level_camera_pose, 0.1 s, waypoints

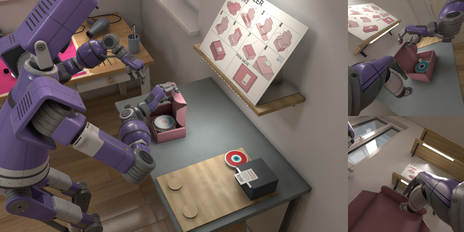R -9 896 1157, 77 36 53, 30 -93 20, 22, tips 15 27 124, 21 66 125, 4 63 124, -12 67 122. L -166 940 1298, 19 98 -10, -87 21 45, 14, tips 15 -26 124, 15 -67 125, 7 -43 75, -10 -40 66. Base. Camera 1891, 0 66 75, 100 0 0
R498724539577536553530407520022t500500500i500500500m500500500r500500500 L458735574519598490413521545014t500500500i500500500m500500500r500500500 B500500500

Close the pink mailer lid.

R492721531568549555538413530023t500501500m500503500 L462735575518598491413520544013m500500499
